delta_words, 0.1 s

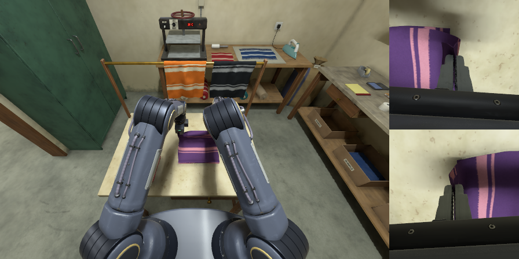R 123 670 554, 0 99 13, -1 13 -99, 3. L -81 686 554, -1 99 13, 0 -13 99, 2. Base. Head 0 50. Camera 1599, 0 77 64, 100 0 0

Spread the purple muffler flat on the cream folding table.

R down 17 near 10 tipnear 2 open 3 L down 14 near 8 tipnear 1 open 2 B500500500 E500500
